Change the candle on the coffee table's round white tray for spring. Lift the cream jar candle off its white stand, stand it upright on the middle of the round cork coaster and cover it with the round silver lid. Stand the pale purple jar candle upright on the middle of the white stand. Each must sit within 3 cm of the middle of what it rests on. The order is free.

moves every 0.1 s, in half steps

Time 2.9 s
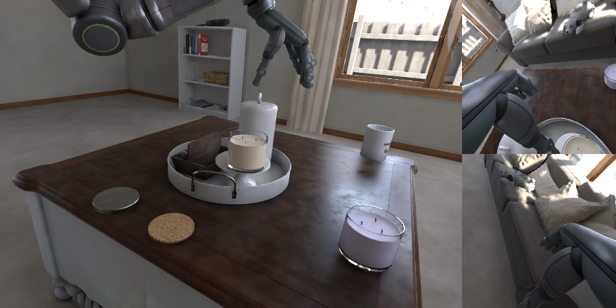C523 R560519183500600500597500523114t518487647i525624648m505625649r485625645l467623622e470497131 L534519419500600500403500477114t518513647i525376648m505376649r485375645l467377622e429493408

R498498500 L498498500
L489506496
L475520491500502500500
L454542484500506500500
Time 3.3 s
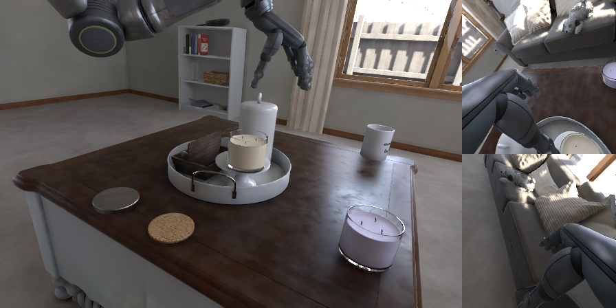C523 R560519183500600500597500523114t518487647i525624648m505625649r485625645l467623622e470497131 L532521418500600500402500478114t518513647i525376648m505375649r485375645l467377622e427494408

L437560480500510500500
L427568476500510500500
L427568476500510500500
L439558479498508500500
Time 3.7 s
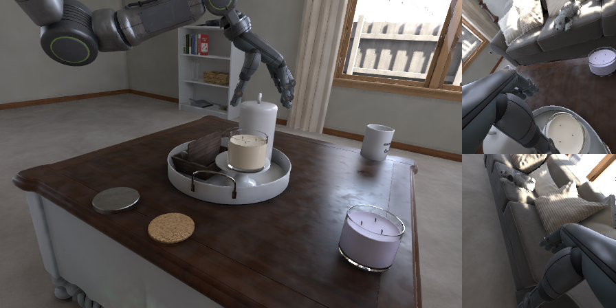C523 R560519183500600500597500523114t518487647i525624648m505625649r485625645l467623622e470497131 L520533414500600501401500484114t518513647i525376648m505375649r485375645l467377622e414500406

L453546482498506500500
L468530489
hold
hold
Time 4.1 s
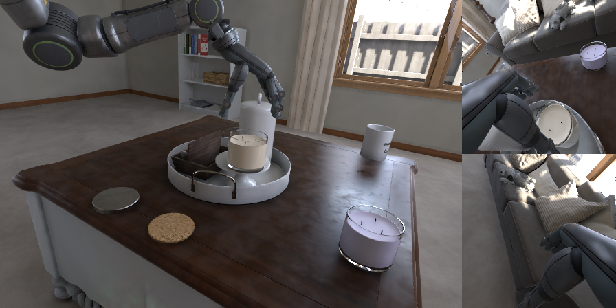C523 R560519183500600500597500522114t518487647i525624648m505625649r485625645l467623622e470497131 L515538412500600500401500486114t518513647i525376648m505375649r485375645l467377622e406502404

hold
L498498500
hold
hold
L496496499
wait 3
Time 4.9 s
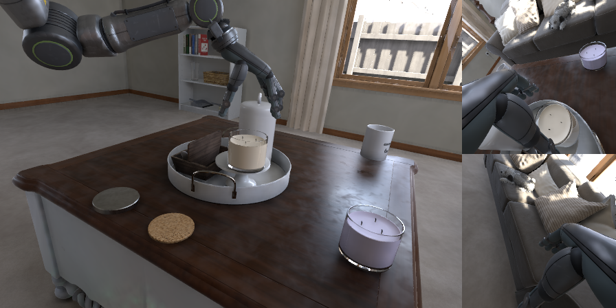C523 R560519183500600500597500523114t518487647i525624648m505625649r485625645l467623622e470497131 L515538412500600500401500486114t518513647i525376648m505375649r485375645l467377622e406502405

L498518500
L500540502
L500562502
L500572500
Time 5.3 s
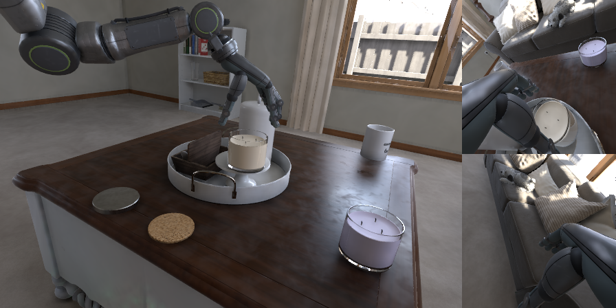C523 R560519183500600500597500522114t518487647i525624648m505625649r485625645l467623622e470497131 L515544413500600499401500486114t518513647i525376648m505375649r485375645l467377622e406505402

L498570500
L498562500
L498548500
L498536498
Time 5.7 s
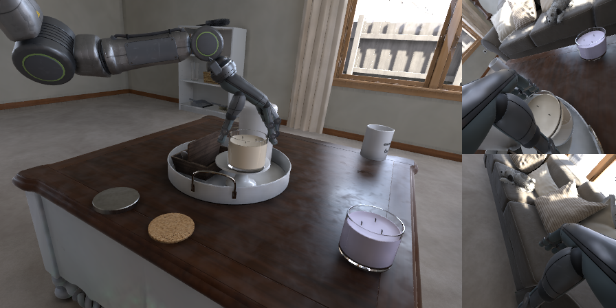C523 R560519183500600500597500522114t518487647i525624648m505625649r485625645l467623622e470497131 L515556413500600499401500486114t518513647i525376648m505375649r485375645l467377622e406509397

L498520500
hold
L498500500
hold
hold
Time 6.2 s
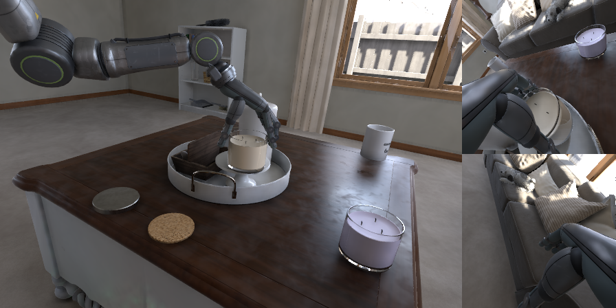C523 R560519183500600500597500523114t518487647i525624648m505625649r485625645l467623622e470497131 L515558413500600500401500486114t518513647i525376648m505375649r485375645l467377622e406510395

hold
hold
hold
hold
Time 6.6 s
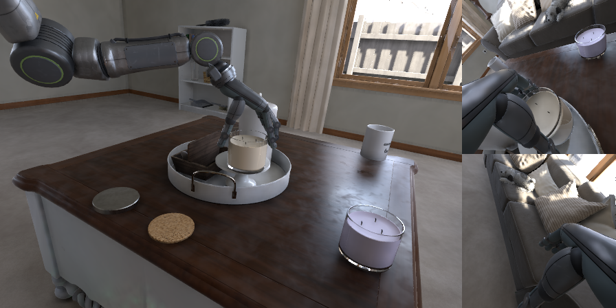C523 R560519183500600500597500522114t518487647i525624648m505625649r485625645l467623622e470497131 L515558413500600500401500486114t518513647i525376648m505375649r485375645l467377622e406510395

hold
hold
Lt500498501i500502501m500502500r500502500l500501501
Lt500495501i500505501m500506500r500505500l500504502
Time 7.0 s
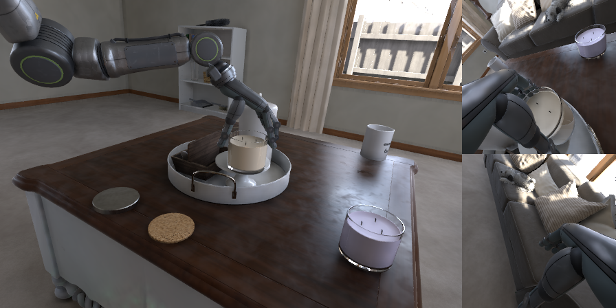C523 R560519183500600500597500523114t518487647i525624648m505625649r485625645l467623622e470497131 L515558413500600500401500486114t518512647i525376649m505376649r485375645l467377623e406510395

Lt500492501i500508501m500509500r500508500l500506503
Lt500490500i500510500m500510500r500510500l500507503
Lt500490500i500510500m500510500r500511500
Lt500502500i500497500m500510500r500511500l501504502
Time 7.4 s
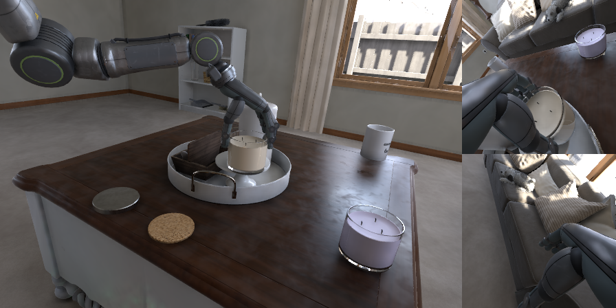C523 R560519183500600500597500523114t518487647i525624648m505625649r485625645l467623622e470497131 L515558413500600500401500486097t518502648i525387649m505388649r485388645l467385626e406510395

Lm500510500r500510500l501505503
Lt500480501i499510501m500502500r500502500
Lt501460499i499521501m500503500
Lt501451495i499524500m500507499
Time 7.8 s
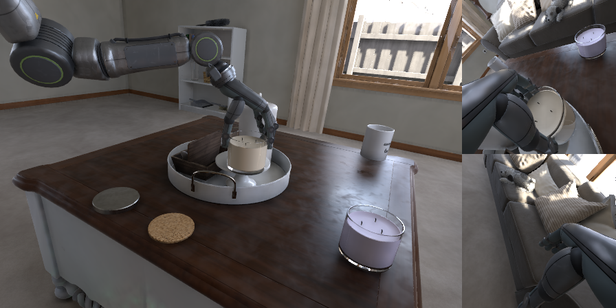C523 R560519183500600500597500523114t518487647i525624648m505625649r485625645l467623622e470497131 L514558413500600500401500486093t519499649i525387649m505390649r485394645l468392629e406510395

Lt501457495i500524500m500511499
L500494500t502459496m500513499
L500490500t502460496i499526501
L498474500
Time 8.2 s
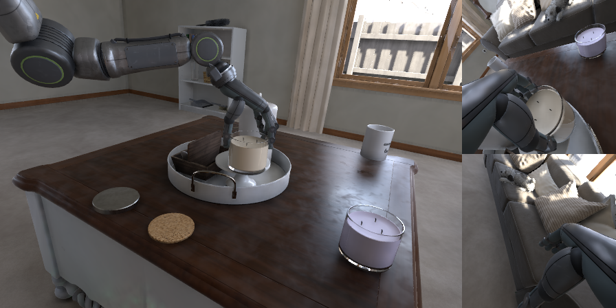C523 R560519183500600500597500522114t518487647i525624648m505625649r485625645l467623622e470497131 L515558413499600500401499486092t518497648i525386649m505389649r485393645l468392629e406510395

L497454497
L492426490
L480404479
L458404458
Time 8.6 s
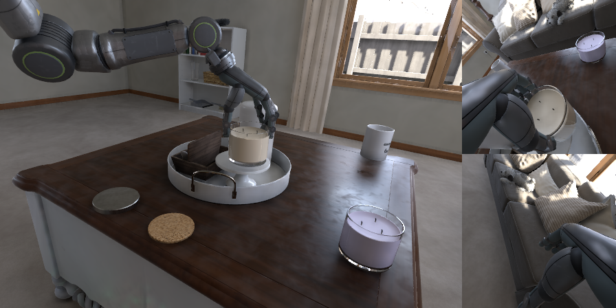C523 R560519183500600500597500523114t518487647i525624648m505625649r485625645l467623622e470497131 L513549411500600500401500486089t517496649i525386649m504391649r485393645l468392629e404507399

L436420437
L419446419
L413466412
L411482409
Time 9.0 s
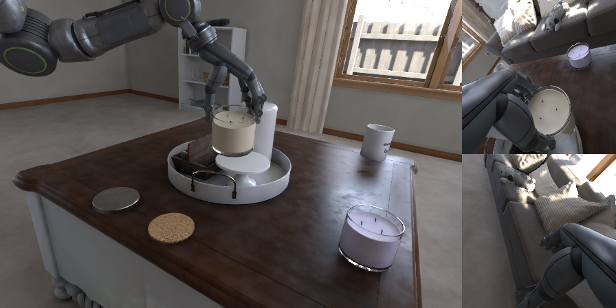C523 R560519183500600500597500522114t518487647i525624648m505625649r485625645l467623622e470497131 L501538399500600500401500486088t517495649i525386649m504392649r485393645l468392629e393506400

L409494409t504462496i499527501
L409504409
L411518409
L416536415
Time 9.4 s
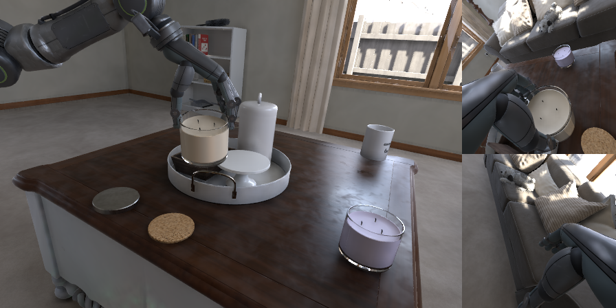C523 R560519183500600500597500522114t518487647i525624648m505625649r485625645l467623622e470497131 L486539383500600500401501486088t517495649i525386649m504392649r485393645l468392629e380512390

L425556423
L440578438
L454592455
L473596474
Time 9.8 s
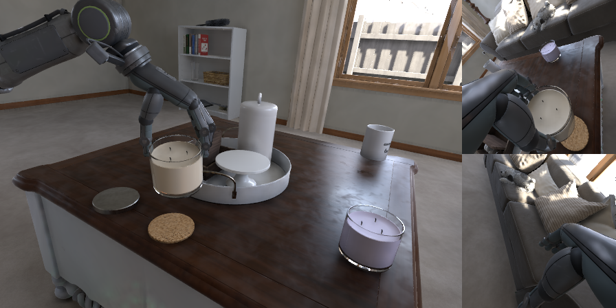C523 R560519183500600500597500522114t518487647i525624648m505625649r485625645l467623622e470497131 L475552372500600500401500486088t518495649i525386649m504392649r485393645l468392629e367521368

L484588486
L495570495
L496550499
L498526500
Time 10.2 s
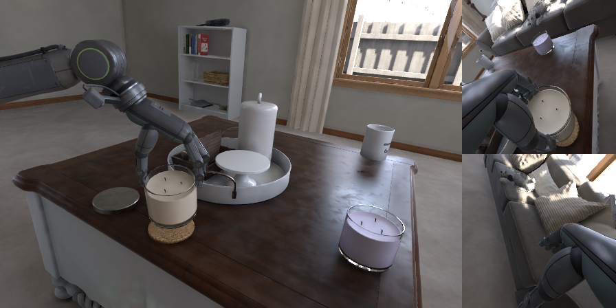C523 R560519183500600500597500522114t518487647i525624648m505625649r485625645l467623622e470497131 L473566370500600500401500486088t518495649i525386649m504392649r485393645l468392629e364524358

hold
hold
hold
L495506503t505462496m501509500
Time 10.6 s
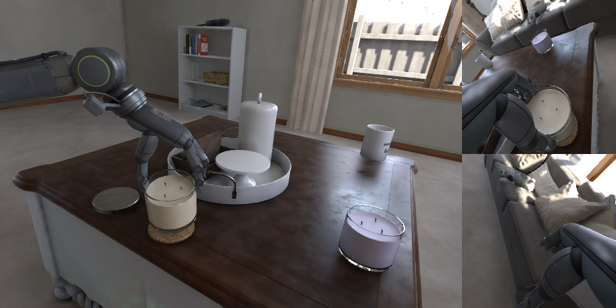C523 R560519183500600500597500523114t518487647i525624648m505625649r485625645l467623622e470497131 L473568370500600500401500486088t518495649i525386649m504392649r485393645l468392629e364524357

L492516507
L491524506
L493522505
L496518501
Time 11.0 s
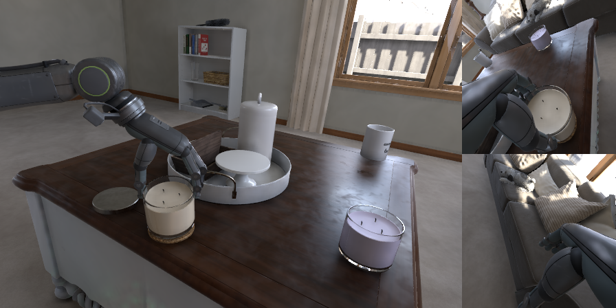C523 R560519183500600500597500522114t518487647i525624648m505625649r485625645l467623622e470497131 L472573371500600500401500486088t519495649i525386649m505392649r485393645l468392629e363524356

L498512502
hold
hold
hold
